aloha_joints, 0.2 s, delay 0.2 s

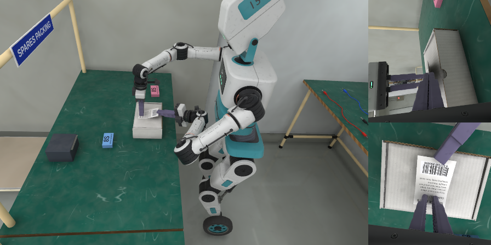R joints 86 9 -92 65 -92 86 50, 542 -31 86, 0 0 -100, -11 99 0, 13. L joints 55 24 -108 124 -29 -83 13, 441 -33 98, 89 -38 -27, -30 -3 -95, 0. Torso joints 361. Base. Camera 337 1004 927, -3 -76 -65, -99 -4 10
[0.966, 0.425, -1.884, 2.156, -0.511, -1.442, 0.231, 0.00, 1.506, 0.153, -1.603, 1.130, -1.608, 1.506, 0.868, 0.10, 0.361, 0.000, 0.000, 0.000]

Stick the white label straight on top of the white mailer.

[0.966, 0.426, -1.884, 2.158, -0.512, -1.444, 0.231, 0.12, 1.505, 0.153, -1.604, 1.128, -1.608, 1.506, 0.867, 0.10, 0.361, 0.000, 0.000, 0.000]
